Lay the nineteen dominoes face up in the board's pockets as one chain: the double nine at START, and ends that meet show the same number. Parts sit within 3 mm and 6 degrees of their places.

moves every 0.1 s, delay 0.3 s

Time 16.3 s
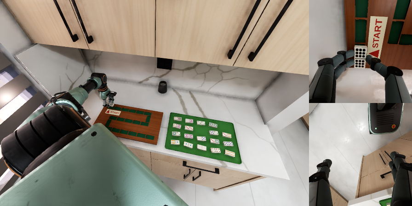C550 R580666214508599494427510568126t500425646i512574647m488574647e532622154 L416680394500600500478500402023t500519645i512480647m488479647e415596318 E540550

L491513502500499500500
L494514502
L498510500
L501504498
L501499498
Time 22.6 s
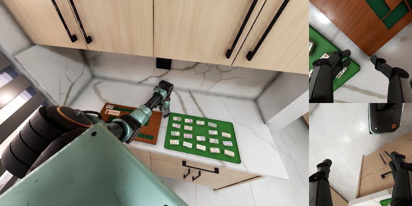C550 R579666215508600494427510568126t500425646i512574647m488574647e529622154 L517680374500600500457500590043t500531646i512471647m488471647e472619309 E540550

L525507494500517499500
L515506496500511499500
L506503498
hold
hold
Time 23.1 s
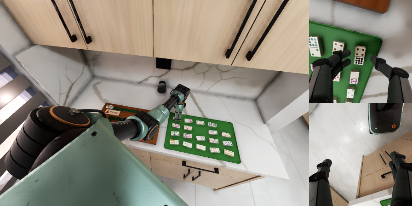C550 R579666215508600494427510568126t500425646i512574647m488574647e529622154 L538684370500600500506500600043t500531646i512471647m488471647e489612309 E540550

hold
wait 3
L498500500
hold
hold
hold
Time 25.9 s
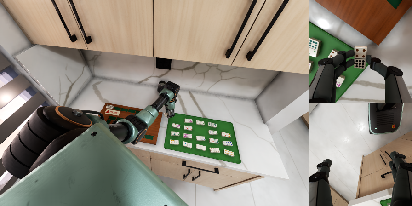C550 R579666215508600494427510568126t500425646i512574647m488574647e529622154 L521680373500600501462499592023t500519646i512480647m488480647e476618308 E540550

L452499508499463500500
L452499508499462500500
L453499508500463500500
L452499509500463500500
L452499508500463500500
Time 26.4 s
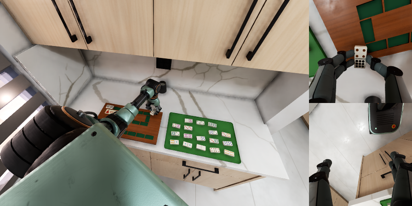C550 R579666215508600494427510568126t500425646i512574647m488574647e530622154 L494680378500600500411500545023t500519646i512480647m488480647e454620310 E540550

L452499508500462500500
L453499508500463500500
L452498508500463500500
L453498508500463500500
L452499508500462500500
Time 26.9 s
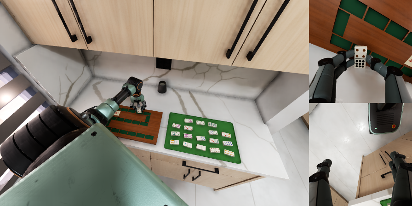C550 R579666215508600494427510568126t500425646i512574647m488574647e530622154 L468680383500600500403500475023t500519646i512480647m488480647e434614313 E540550

L452500508500462500500
L454502508501464500500
L459503506501468500500
L466503505500474500500
L476503503500482501500
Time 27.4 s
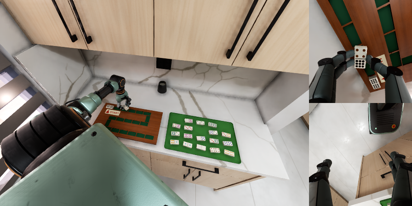C550 R579666215508600494427510568126t500425646i512574647m488574647e530623154 L442680389500600500443500418023t500519646i512480647m488480647e419604315 E540550

L485503501500488501500
L494501500501494500500
L499499500
hold
hold
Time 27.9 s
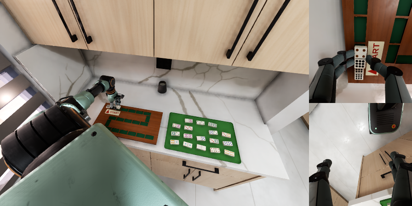C550 R579666215508600494427510568126t500425646i512574647m488574647e530623154 L427683391500600500478500402023t500519646i512480647m488480647e415600316 E540550

hold
hold
L501498498
L502498497
hold
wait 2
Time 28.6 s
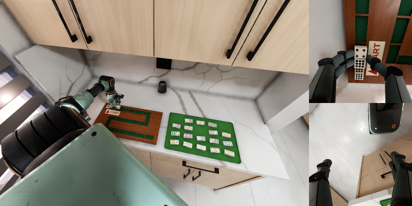C550 R579666215508599494427510568126t500425646i512574647m488574647e530623154 L427683391500600501478501402023t500519646i512480647m488480647e415600316 E540550

L499503500500499500500
L499507500
L501507499
L501506499
L500504499
L500502499
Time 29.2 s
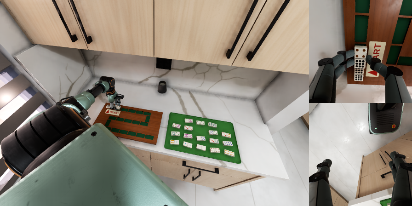C550 R579666215508599494427510568126t500425646i512574647m488574647e530623154 L427685391500600500479500402023t500519646i512480647m488480647e416601316 E540550

hold
hold
hold
L500500499t500496499i500503499m500503499
L500499499t500500501i500501500m500501500
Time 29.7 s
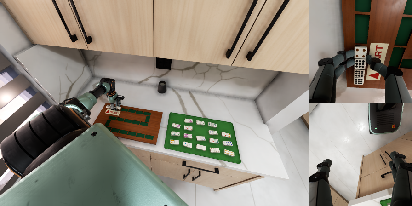C550 R579666215508600494427510568126t500425646i512574647m488574647e530623155 L427687392500600501479501402023t500519646i512480647m488480647e418602317 E540550

Lt500502500i500498500m500498500
L500498498t500503500i500497500m500497500
L500492498t500504500i500496500m500496500
L501485499t500508500i500493500m500493500
L504484498500499500500t500512500i500490500m500490500
L509487495500497500500
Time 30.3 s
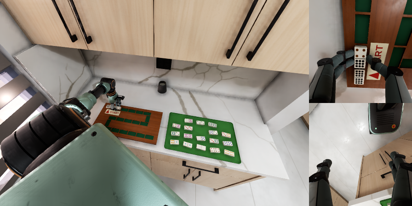C550 R579666215508599494427510568126t500425646i512574647m488574647e530623154 L427687391500600500479500402027t500521646i512478647m488478647e418602316 E540550

L516491493500494500500
L523494491500492500500
L531496488500489500500
L537497486500487500500
L541498484500486500500
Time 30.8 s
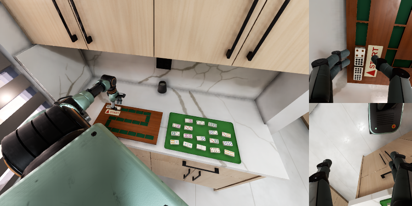C550 R579666215508599494427510568126t500425646i512574647m488574647e530623154 L431681390500600501484501401049t500534646i512468647m488468647e414600315 E540550

L544498484500485500500
L543499484500484500500
L544499484500484500500
L543500484499485500500
L543501484499485499500
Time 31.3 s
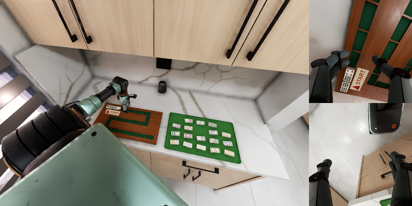C550 R579666215508599494427510568126t500425646i512574647m488574647e530623155 L451680383500600501509501400051t500534646i512467647m488467647e419607312 E540550

L538502486500486499500
L532502488500488500500
L522502491500492500500
L514501494500495500500
L506501496
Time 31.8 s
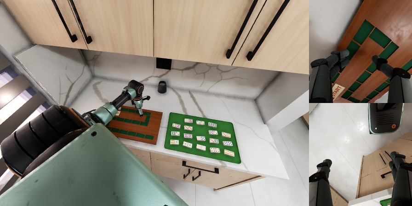C550 R579666215508599494427510568126t500425646i512574647m488574647e530623154 L474681375500600500537500407051t500534646i512467647m488467647e432617308 E540550

L501500498
hold
hold
hold
hold
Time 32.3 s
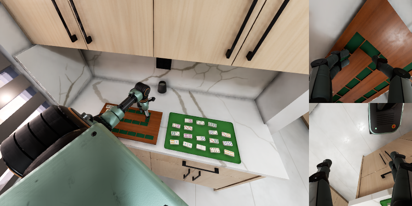C550 R579666215508600494427510568126t500425646i512574647m488574647e530622154 L481682373500600500545500411051t500534646i512467647m488467647e438620306 E540550

L499499499
hold
hold
L499499499
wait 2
B500498497
B499491487
B499480472
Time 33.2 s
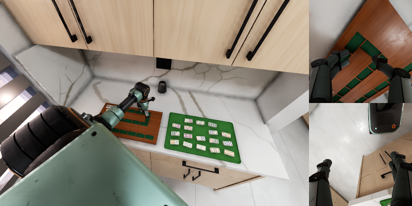C550 R579666215508600494427510568126t500425646i512574647m488574647e530623154 L481682373500600500545500411051t500534646i512467647m488467647e438620307 E540550

B498469458
B497461446
B496455438
B496451432
B495449430
